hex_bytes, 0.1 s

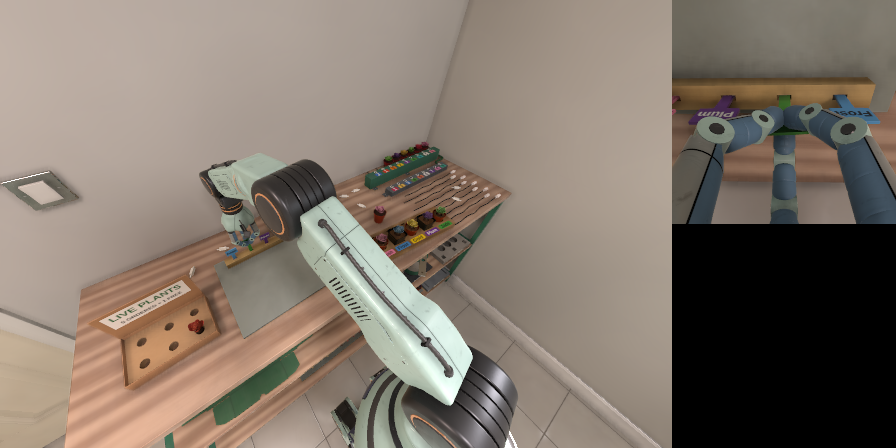R -305 597 492, 0 100 0, -100 0 -10, 1, tips 0 -8 146, 7 3 146, -9 5 147. Base. Head -33 46. Camera 1534, 0 72 69, 100 0 0

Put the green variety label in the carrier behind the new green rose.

7F47BB722800800800FFF800800800800800800800800800800800800800800
